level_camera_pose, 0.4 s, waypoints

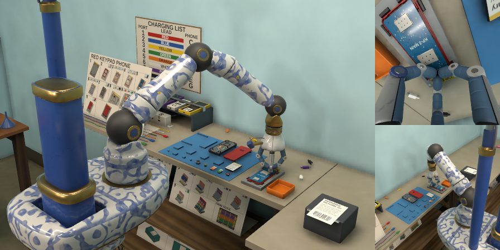R 307 821 1502, 0 100 0, 19 0 98, 5, tips 0 -11 132, 9 5 132, -9 5 132. Base. Camera 838, 0 39 92, 100 0 0
R577705626500600500519500598005t500500500i500500500m500500500 B500500500

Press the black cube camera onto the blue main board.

R577705626500600500519500598012t500497500i503501500m497502500
